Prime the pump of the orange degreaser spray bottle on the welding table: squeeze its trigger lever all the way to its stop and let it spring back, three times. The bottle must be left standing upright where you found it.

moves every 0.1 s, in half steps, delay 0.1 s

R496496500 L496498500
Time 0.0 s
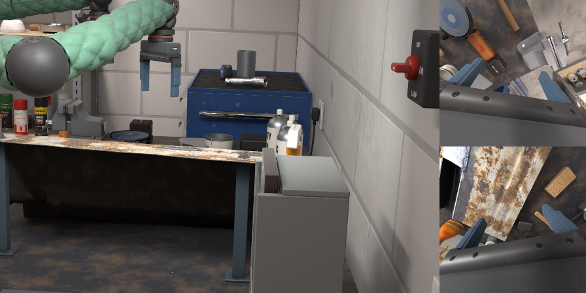C512 R462568714500600500432500574110e409540602 L403563855500600500432500574110e286526903

R506498494500504496500
R519502483502508488500
R535508469503514480500
R549514456505520474500
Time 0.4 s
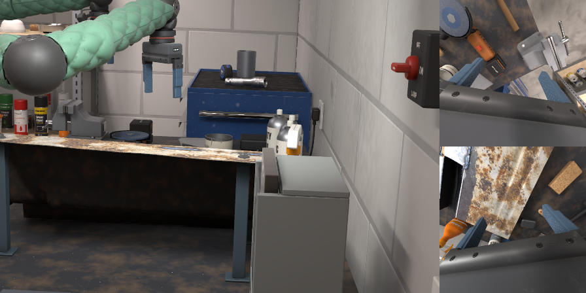C512 R465569712505600501435503576110e408539601 L403564855500600500432500574110e286526903

R557516452507522470500
R561514452507522470497 L498496500
R563514452507524468500
R563516452505524468500
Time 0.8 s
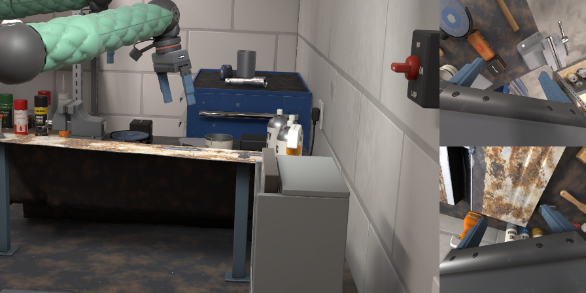C512 R477573702525597503449511586107e400533593 L402563855500600500432500574110e286526903

R563516452505524468500
R563514452507524468500
R563514452507524468500
R563514454505524468497
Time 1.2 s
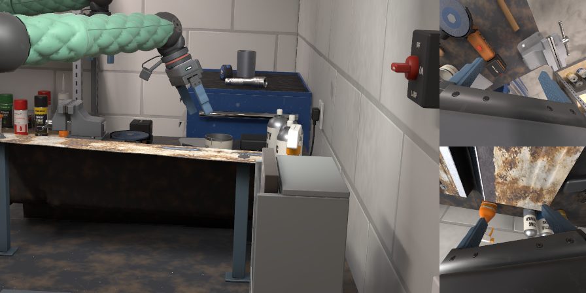C512 R491577692546589500468516593107e393528588 L403563855500600500432500574110e287526903

R563516456505524468500e502508500
R563514456507524468496
R565514456507524468500
R563516458505524470500
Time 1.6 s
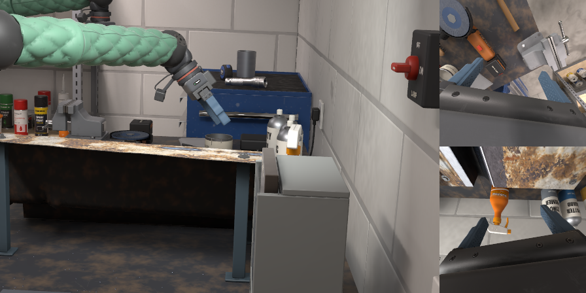C512 R505581683564577495488517598103e391527586 L403564855500600500432500574110e287526903

R565516462505524468500
R565514464505524468500
R563514466505522470500
R555512472505520474500
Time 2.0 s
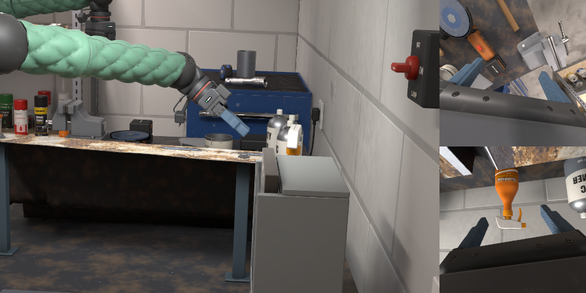C512 R519585675577562485508513599103e393528588 L403563855500600500432500574110e286526903

R545510479505516478500
R534506485503514482500
R518502491502508488500
R506500498
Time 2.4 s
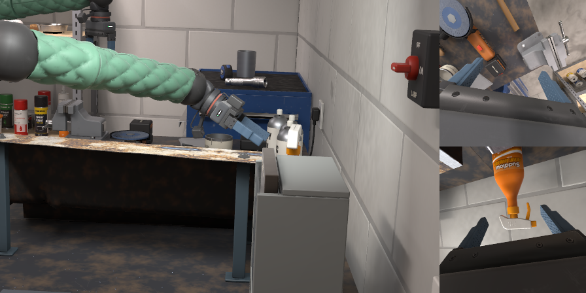C512 R527587671583552479520508598103e397532591 L403564855500600500432500574110e286526903

hold
hold
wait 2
R496494500
R496492500
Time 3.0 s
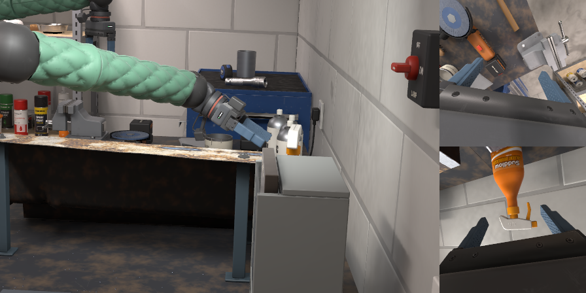C512 R528588671584550478521508597103e398533591 L403563855500600500432500574110e286526903

R496490500
hold
hold
R496496500
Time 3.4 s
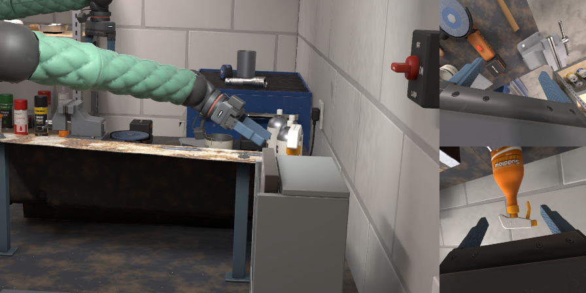C512 R528587671584550478521508597103e398532591 L403563855500600500432500574110e286526903

R498498500
R512508496
R530520491
R550522486
R562516484
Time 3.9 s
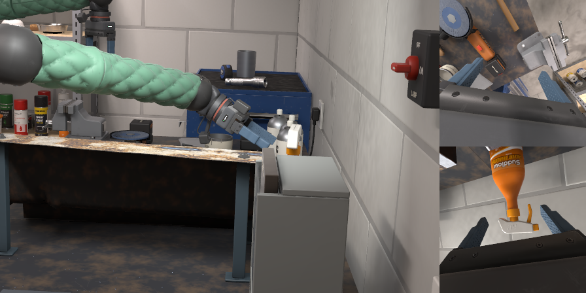C512 R533590670584550478521508597103e399534592 L403563855500600500432500574110e286526903

R562508484
R554500484
R540494489
R528492491
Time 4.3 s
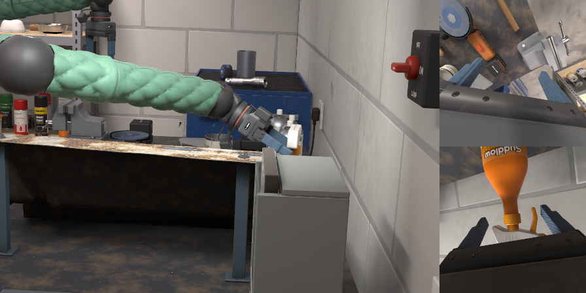C512 R545593666584550478521508597103e404539596 L403564855500600500432500574110e286526903

R514494496
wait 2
R496496500
R496496500500500500478
R496496498498500500500
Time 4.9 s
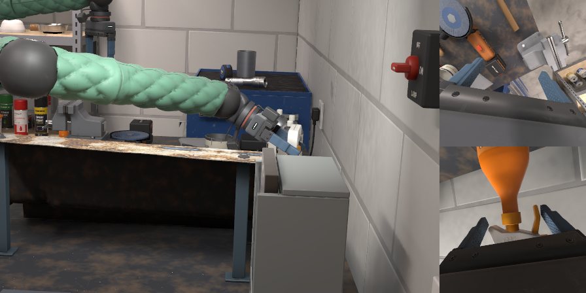C512 R548592666584550478521508597103e405540598 L403563855500600500432500574110e286526903

R496496496494500502463
R496498494492500502500
R496498494494500500500
R496496494496500500500
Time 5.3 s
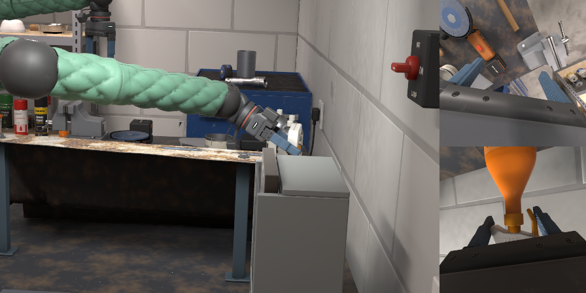C512 R548593665583550476521512597077e405540598 L403563855500600500432500574110e286526903

hold
R498496498
hold
R498496498498500500510
R498496500502500498506
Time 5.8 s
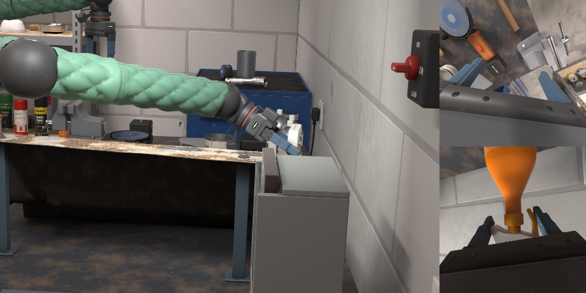C512 R548593665583550476521512597077e405540598 L403563855500600500432500574110e286526903

R498494504504502498513
R498494506506500498500
R498494508508500498500
hold
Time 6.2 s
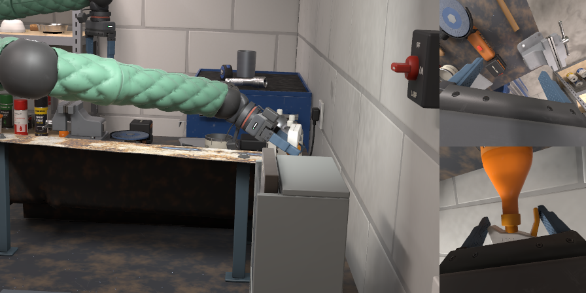C512 R548593665584550477521510597096e405540598 L403563855500600500432500574110e286526903

R496494502
hold
hold
R498496500
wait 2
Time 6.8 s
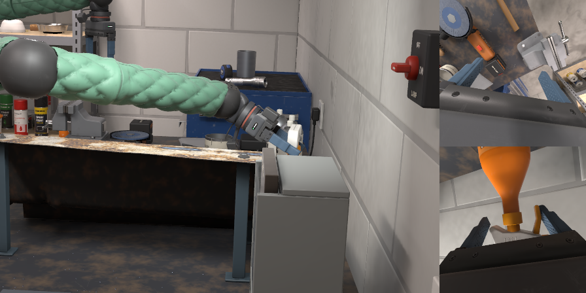C512 R548593665584550478521508597096e405540598 L403563855500600500432500574110e286526903

hold
R496494498496500500485
R496496494494500502470
R496498494494500502500
R496498492494500502500
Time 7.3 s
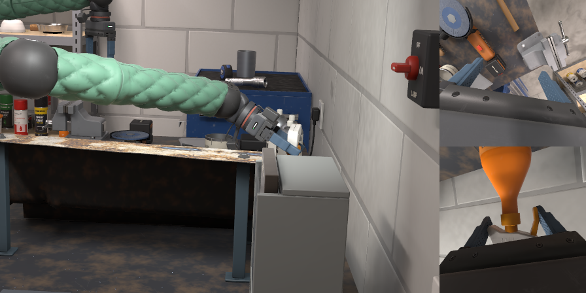C512 R548593665583550476521511597078e405540598 L403563855500600500432500574110e286526903

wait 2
R496496498498500500500
hold
R498496500498500500510
R498496502502500498506
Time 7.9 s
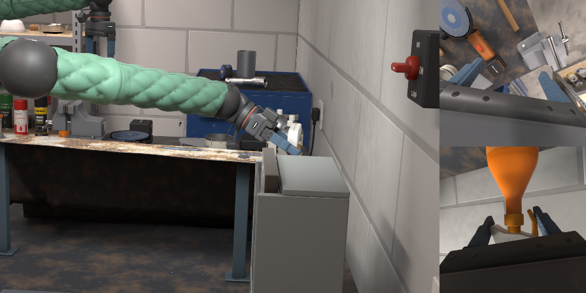C512 R548593664583550476521513597077e405540598 L403563855500600500432500574110e286526903

R498494504506500498519
R498494504506500498500
R498494508506500498500
hold
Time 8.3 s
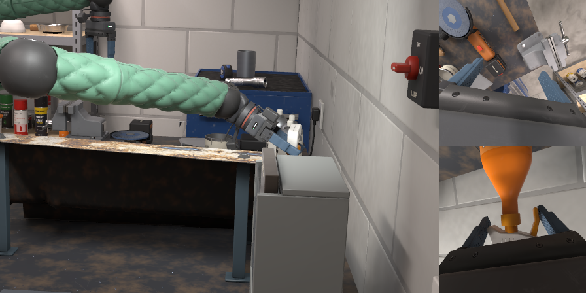C512 R548593665584550477521510597096e405540598 L403563855500600500432500574110e286526903

R498494502502500500500
hold
hold
hold
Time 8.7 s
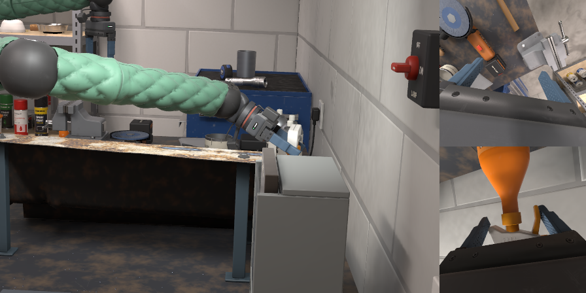C512 R548592666584550478521508597096e405540598 L403563855500600500432500574110e286526903

hold
R496496498498500500485
R496496496494500500470
R496496494492500500500
R496498494492500502500
R496496494
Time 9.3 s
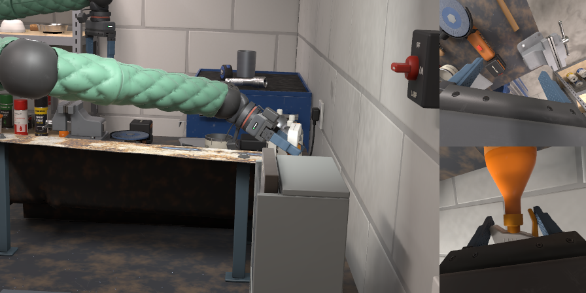C512 R548593665584550476521511597077e405541598 L403563855500600500432500574110e286526903

hold
hold
R498494502502500498510
R498494504506500498533
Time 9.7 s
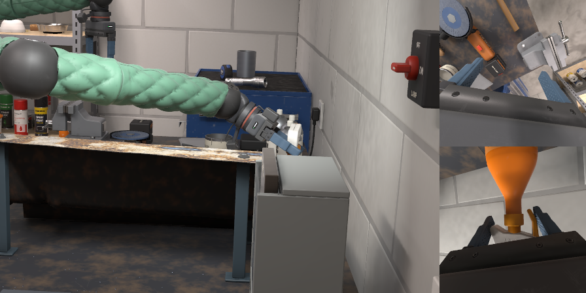C512 R548593664583550476521513597077e405540598 L403563855500600500432500574110e286526903

R498494506508500498500
R498494504506500498500
R498494504
hold
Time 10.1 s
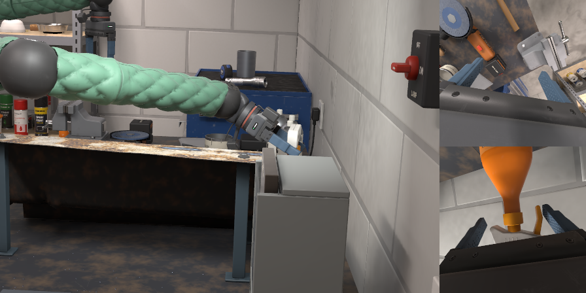C512 R548592665584550478521508597110e405540598 L403563855500600500432500574110e286526903

hold
hold
hold
hold
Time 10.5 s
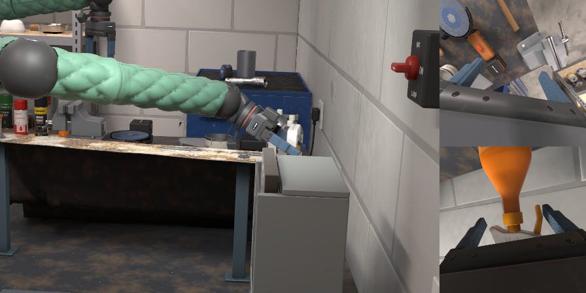C512 R548592666584550478521508597110e405540598 L403563855500600500432500574110e286526903

R476496507
R452494511
R425492518
R409490523
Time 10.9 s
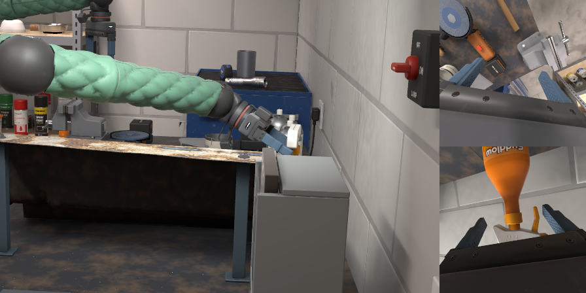C512 R543592667584550478521508597110e404539596 L403564855500600500432500574110e286526903

R399486527
R399478527e477486479
R417470523
R436466516
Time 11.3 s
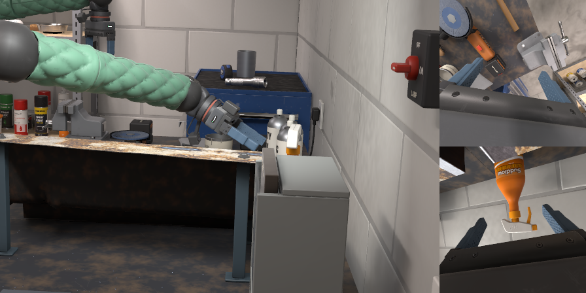C512 R523590672584550478521508597110e397532591 L402563855500600500432500574110e286526903

R464478509
hold
hold
hold
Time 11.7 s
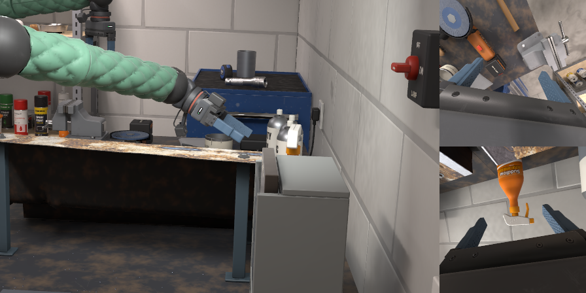C512 R517586674584550478521508597110e394530588 L403563855500600500432500574110e287526903

hold
R496494500
hold
hold
hold
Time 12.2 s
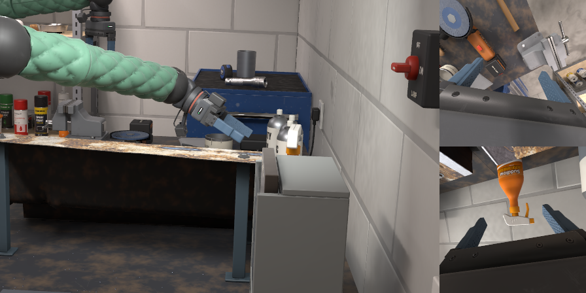C512 R517586674584550478521508597110e394530588 L403563855500600500432500574110e286526903

hold
hold
hold
hold
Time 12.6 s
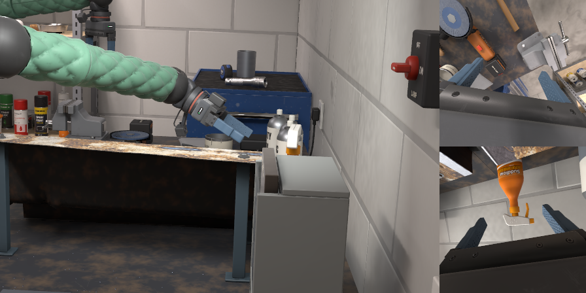C512 R517586674584550478521508597110e394530588 L403563855500600500432500574110e286526903

hold
hold
hold
hold
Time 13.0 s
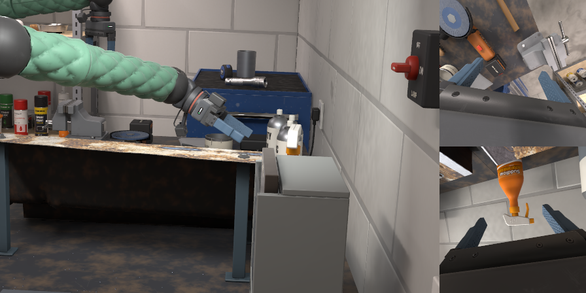C512 R517586674584550478521508597110e394530588 L403563855500600500432500574110e286526903

done
